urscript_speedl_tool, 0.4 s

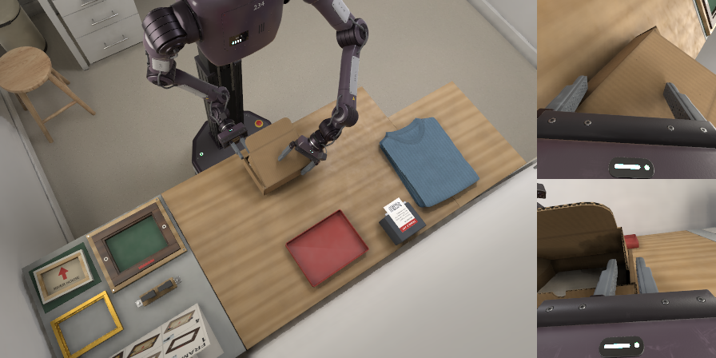R -40 1384 641, 52 -4 -85, -85 3 -53, 26. L 144 1388 599, -60 71 -37, -80 -54 26, 107. Base. Camera 1479, 3 93 36, 100 -4 0

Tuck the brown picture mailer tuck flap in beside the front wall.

speedl(in_tool([0.111, 0.022, -0.060, 0.33, -0.51, 0.05]), a=5) # right
rq_move(255) # right
speedl(in_tool([0.001, 0.001, 0.001, 0.00, 0.00, 0.00]), a=5) # left
rq_move(7) # left
set_base([0.000, 0.000, 0.000])
